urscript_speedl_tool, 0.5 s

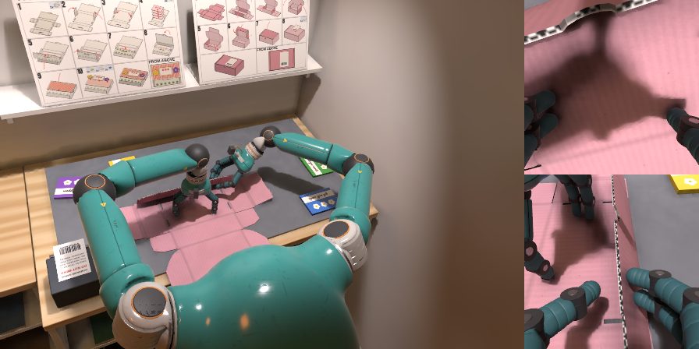R -29 960 943, -68 66 -32, -44 -2 90, 26, tips 0 -19 145, 12 21 146, -12 27 147. L -90 996 842, -1 100 0, 99 1 12, 100, tips 0 59 146, 12 -58 147, -12 -58 146. Base. Camera 1024, 9 69 72, 99 -13 0

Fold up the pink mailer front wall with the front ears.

speedl(in_tool([0.009, 0.064, -0.008, 0.03, 0.41, 0.51]), a=5) # right
rq_move(189) # right
set_thumb([0.000, -0.022, 0.004]) # right
set_index([0.000, 0.013, 0.003]) # right
set_middle([0.000, 0.013, 0.004]) # right
speedl(in_tool([0.000, 0.000, 0.000, 0.00, 0.00, 0.00]), a=5) # left
rq_move(51) # left
set_thumb([0.000, 0.000, 0.000]) # left
set_index([0.000, 0.000, 0.000]) # left
set_middle([0.000, 0.000, 0.000]) # left
set_base([0.000, 0.000, 0.000])
